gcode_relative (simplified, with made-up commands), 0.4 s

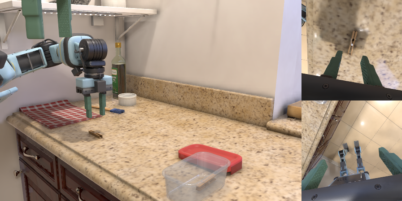R 425 -106 349, 0 0 -100, 0 -100 0, 110. L 371 368 82, -1 -1 -100, 72 70 -1, 40. Camera 591 -547 347, -4 97 -23, 100 4 0

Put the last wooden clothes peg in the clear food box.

T1 G91 G1 X0.0 Y-0.1 Z0.0
T2 G91 G1 X-3.0 Y3.5 Z-52.5 A0.0 B-0.1 C-0.9 S39.9
